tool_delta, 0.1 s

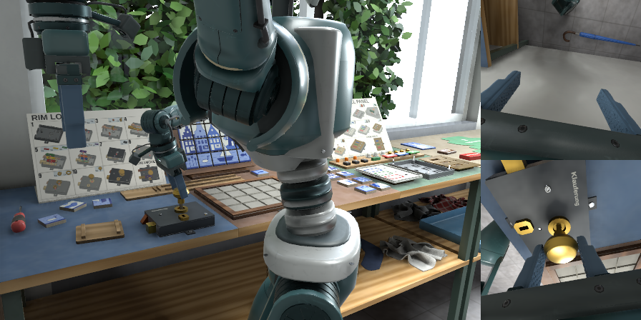R -163 359 1045, 25 95 16, -51 -1 86, 46. L -217 93 507, 1 100 0, 43 0 -90, 110. Base. Camera 452, 0 25 97, 100 -2 0

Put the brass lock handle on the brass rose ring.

R502501508500500499490 L500500500
